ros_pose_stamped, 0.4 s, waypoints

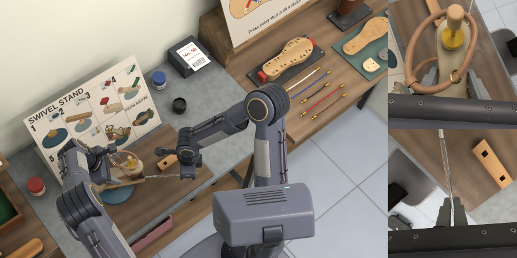R 393 -172 919, -2 0 -100, 79 -61 -1, 5. L 529 12 926, -22 -45 -87, -90 44 0, 51. Base. Camera -161 325 2590, 35 -32 -88, -62 -78 4
right_pose: {position: {x: 0.3930, y: -0.1715, z: 0.9190}, orientation: {x: -0.898, y: -0.441, z: 0.007, w: 0.002}}
right_gripper: {position: 0.0050}
left_pose: {position: {x: 0.5291, y: 0.0115, z: 0.9263}, orientation: {x: 0.509, y: -0.821, z: 0.137, w: 0.220}}
left_gripper: {position: 0.0509}
base: {forward: 0.0000, left: 0.0000, turn_left: 0.000}

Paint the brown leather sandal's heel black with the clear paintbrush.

right_pose: {position: {x: 0.3779, y: -0.1563, z: 0.9235}, orientation: {x: -0.926, y: -0.379, z: 0.002, w: -0.003}}
right_gripper: {position: 0.0000}
left_pose: {position: {x: 0.5279, y: 0.0120, z: 0.9257}, orientation: {x: 0.505, y: -0.823, z: 0.137, w: 0.221}}
left_gripper: {position: 0.0334}
base: {forward: 0.0001, left: -0.0001, turn_left: 0.000}
